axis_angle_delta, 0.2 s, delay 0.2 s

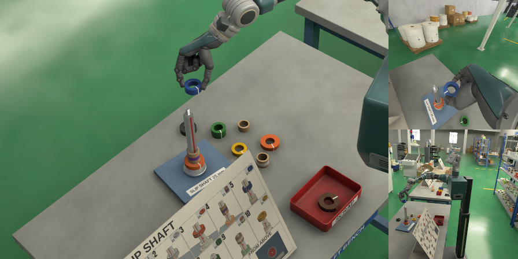R 572 -23 287, -13 49 -86, 97 24 -1, 24, tips 15 20 124, 15 72 125, 7 45 62, -10 42 56, -22 42 51. Base. Camera -86 976 1396, 38 -57 -73, -87 -48 -8

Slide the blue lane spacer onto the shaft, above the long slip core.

position: -0.7 3.5 -0.1; gripper: 0.8; thumb: 0.1 1.8 -0.4; index: 0.2 -1.7 -0.4; middle: 0.0 0.0 0.0; ring: 0.0 0.0 0.0; little: 0.1 0.0 0.1
base: 0.0 0.0 0.0
